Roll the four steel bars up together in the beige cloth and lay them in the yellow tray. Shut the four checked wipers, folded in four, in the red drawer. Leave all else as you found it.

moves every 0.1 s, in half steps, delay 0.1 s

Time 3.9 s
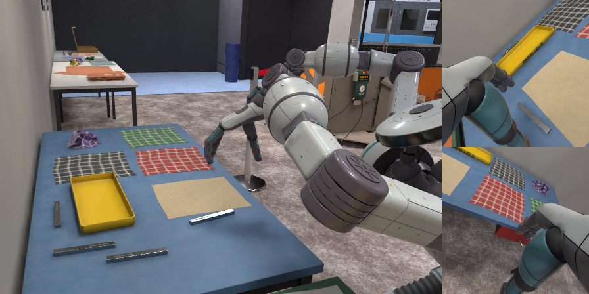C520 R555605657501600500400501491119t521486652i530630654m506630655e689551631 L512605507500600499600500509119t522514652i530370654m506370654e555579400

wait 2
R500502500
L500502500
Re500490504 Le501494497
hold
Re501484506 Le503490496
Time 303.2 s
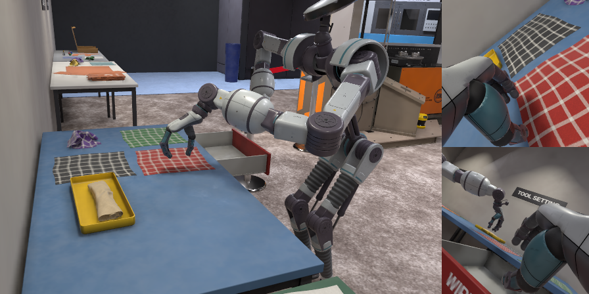C520 R533644728457562435465422448055t521520653i530596655m506596654e571543847 L464635594499600497595502531055t521480653i530404655m506404654e587595541

R406488456507504497500 L500504500
R406488456506504495500 L500506500
R408488455508504494500
R414488450512508492500 L500504500
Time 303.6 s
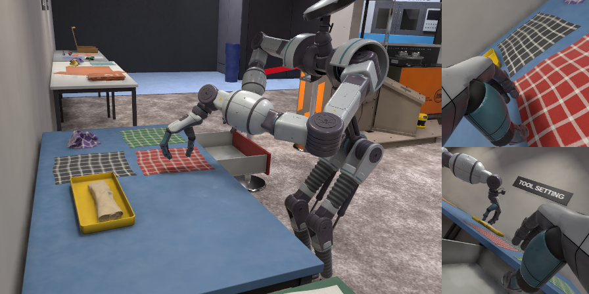C520 R515642720458567438462426445055t521520653i530596655m506596654e567548846 L464636594499600497595502531055t521480653i530404655m506404654e587596541

R424486443513512490500 L500504500
R439484445512514488500 L500504500
R452484450513512490500 L500502500
R455486453511512490500 L500502500
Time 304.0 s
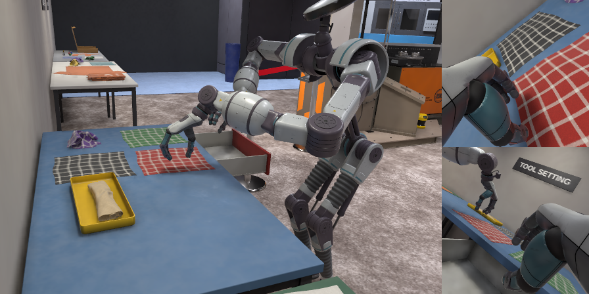C520 R500640708460576448452435442055t521520653i530596655m506596654e561555844 L464637594499600497595502531055t521480653i530404655m506404654e587596541

R454486455511512490500 L500502500
R454488455511512490500 L500502500
R455488453511510490500 L500502500
R453490452512512488500 L500504500
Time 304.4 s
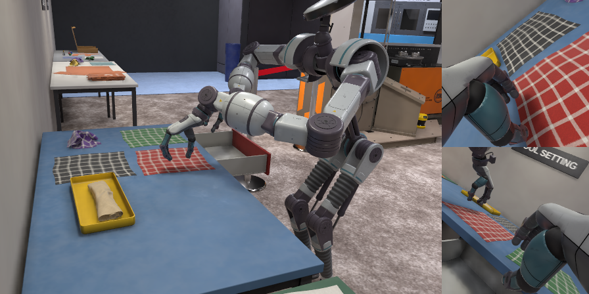C520 R491638699462582458443443441055t521520653i530596655m506596654e552564839 L464638594499600497595502531055t521480653i530404655m506404654e587596541

R446486446514512487500e433540457 L500504500
R440486440514514487500e419534446 L500504500
R433484434515516486500 L499504498
R429484430518516482500 L499506498
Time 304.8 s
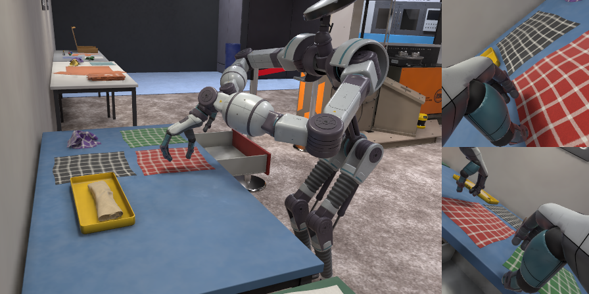C520 R479635687468590469432456442055t521520653i530596655m506596654e536572827 L464638594499600496595502531055t521480653i530404655m506404654e587597541

R436490431516516483500
R448502436513518485500 L500504500
R455510442511518486500e426518418 L500504500
R456514445511518486500 L501504502
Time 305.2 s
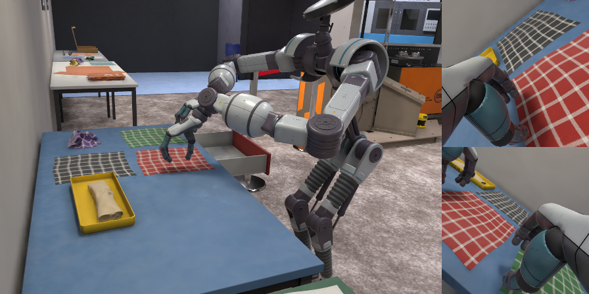C520 R467635674477596483420471447055t521520653i530596655m506596654e518577809 L464639593499600497595502531055t521480653i530404655m506404654e587597541

R455514446511518486500 L500504500
R456516445509520487500 L500504500
R456516445509520487500 L500506500
R456516445509518487500e451506410
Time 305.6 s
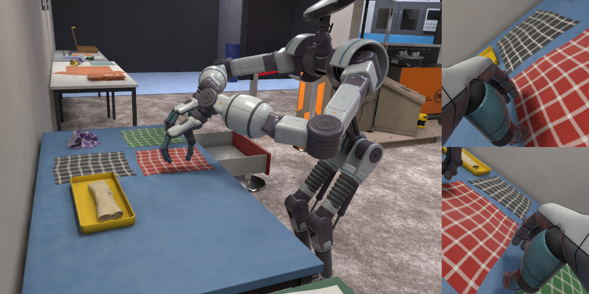C520 R457639662486599493411485457055t521520653i530596655m506596654e506581790 L464640594499600497595502531055t521480653i530404655m506404654e587598541

R455516446509518487500 L500504500
R455514448509518487500 L500504500
R471512463506512490500
R488504484503506496500
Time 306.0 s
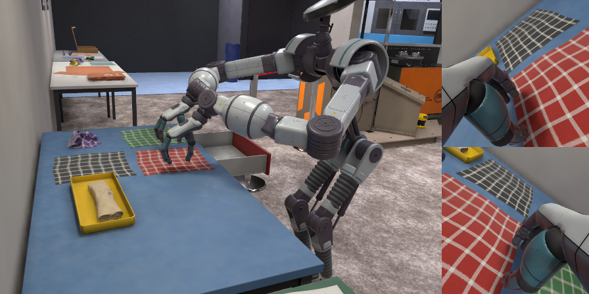C520 R449642651497600501405497468055t521520653i530596655m506596654e498582772 L464641594499600497595502531055t521480653i530404655m506404654e587598541

L503500501
hold
hold
hold
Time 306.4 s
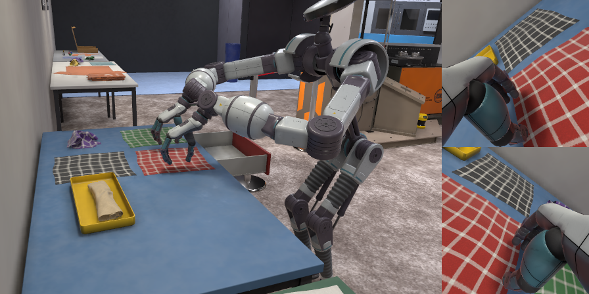C520 R448642651497600502405498469055t521520653i530596655m506596654e498582772 L464641594499600497595502531055t521480653i530404655m506404654e588598541

hold
R497502499 L499502498
hold
hold
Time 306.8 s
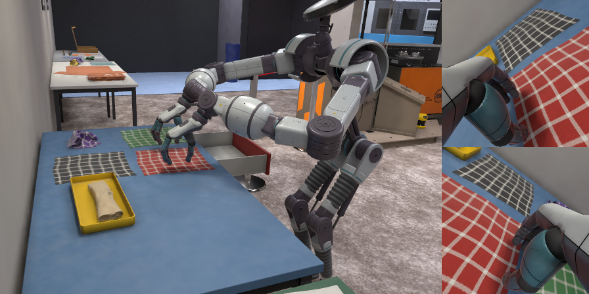C520 R448643650497600502405498469055t521520653i530596655m506596654e498582771 L464642593499600497595502531055t521480653i530404655m506404654e588598541

R500506500 L500508504
R499514498 L499516507500502500500
R499520498 L497520508
R497520499500502500500 L497518508e497500504
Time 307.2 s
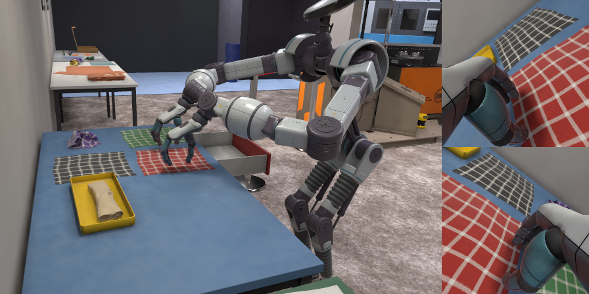C520 R448644650497600502405498469055t521520653i530596655m506596654e499583771 L464644594499600497595502530055t521480653i530404655m506404654e587600542

R498520501 L498518510500502500500
R500518500500502500500 L497516508
hold
L499502503
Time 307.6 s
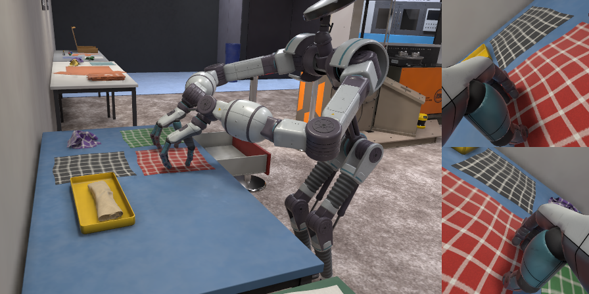C520 R448649650497600502404498471055t521520653i530596655m506596654e499585770 L464648596499600497596502530055t521480653i530404655m506404654e587600543

hold
hold
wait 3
L501498502
R501498502
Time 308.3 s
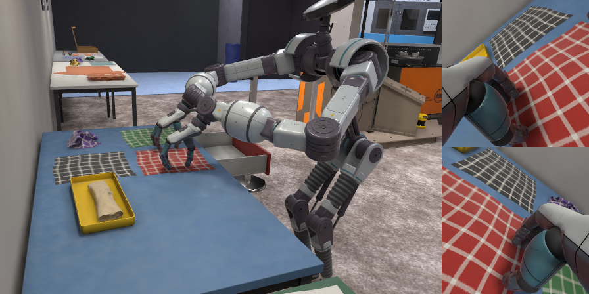C520 R447648650497600502404498471055t521520653i530596655m506596654e499585770 L464648596499600497596502530055t521480653i530404655m506404654e587600543

hold
hold
hold
R499504498 L499504498
R500506500 L500506500
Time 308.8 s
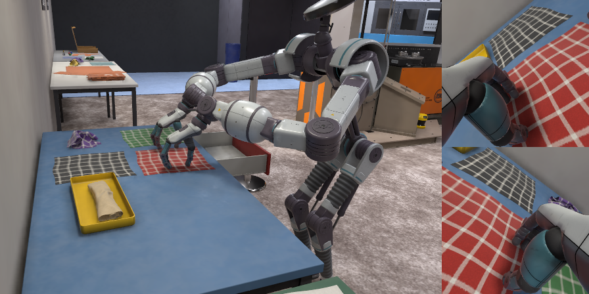C520 R448648650497600502404498471055t521520653i530596655m506596654e499585771 L464647596499600497596502530055t521480653i530404655m506404654e587600543

R500506500 L500506500
R500504500 L500504500
R500504500
hold
